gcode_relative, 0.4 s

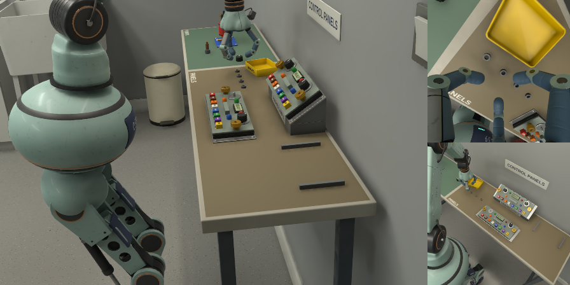R 403 245 61, 0 -1 -100, 28 -96 1, 50, tips 0 -33 134, 29 16 133, -28 16 133. Base. Camera 231 -1361 542, 4 90 -43, 99 -8 -7

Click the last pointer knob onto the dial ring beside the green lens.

G91 G1 X18.3 Y112.2 Z-7.1 A-0.1 B-0.2 C14.4 S49.9
